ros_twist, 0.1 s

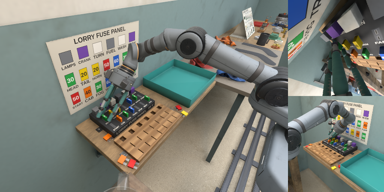R 696 251 63, -1 69 -73, 1 -73 -69, 42. Base. Camera 265 519 542, 50 -62 -61, -76 -65 3

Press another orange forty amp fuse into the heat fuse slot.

twist: {linear: {x: -0.011, y: 0.010, z: 0.076}, angular: {x: -0.11, y: -0.02, z: 0.01}}
gripper: {position: 0.002}
cmd_vel: {linear: {x: 0.000, y: 0.000}, angular: {z: 0.00}}
